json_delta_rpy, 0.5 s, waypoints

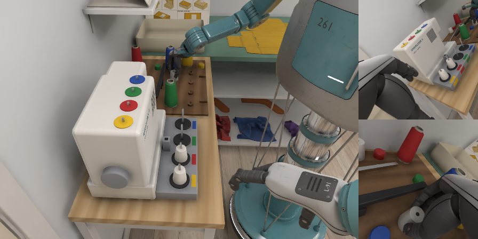R 338 -521 44, 17 0 -99, 4 -100 0, 28, tips 15 25 125, 22 67 125, 4 68 125. L 496 237 254, -4 -27 -96, -52 83 -21, 96, tips 15 12 123, 21 -106 124, 4 -106 125. Base. Camera 722 368 624, -31 -68 -66, -91 42 0

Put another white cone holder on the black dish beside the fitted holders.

{"right": {"position": {"x": 9.6, "y": 23.7, "z": 45.9}, "rotation": {"roll": 0.0, "pitch": 0.0, "yaw": 3.6}, "grip": 0.10, "thumb": {"thumb_x": 2.0, "thumb_y": 19.5, "thumb_z": -6.2}, "index": {"index_x": -1.5, "index_y": -13.7, "index_z": -3.6}, "middle": {"middle_x": 0.0, "middle_y": -5.9, "middle_z": -2.2}}, "left": {"position": {"x": 0.1, "y": -0.2, "z": -0.1}}}
